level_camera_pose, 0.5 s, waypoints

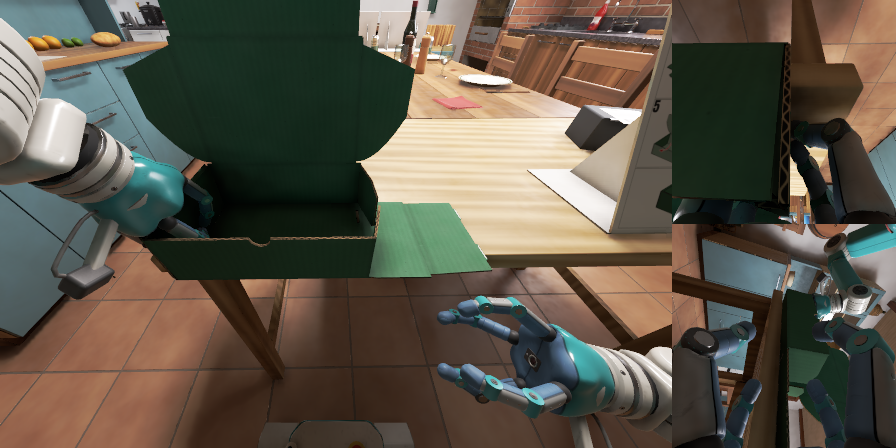R 136 265 92, -97 -5 22, 16 -87 47, 66, tips 0 -40 123, 40 0 123, 0 40 123, -40 0 123. L -195 214 225, 4 90 43, -71 34 -62, 10, tips 0 13 122, 11 0 122, 0 -11 122, -14 0 122. Base. Head 0 43. Camera 1014, 0 68 73, 100 0 0
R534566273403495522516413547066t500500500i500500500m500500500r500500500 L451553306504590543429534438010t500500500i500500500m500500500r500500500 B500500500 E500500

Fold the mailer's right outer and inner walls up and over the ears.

R525575282413482546543429556066r499500500 L451553306505590543429534438000t500486492i480500487m500522485r524500485
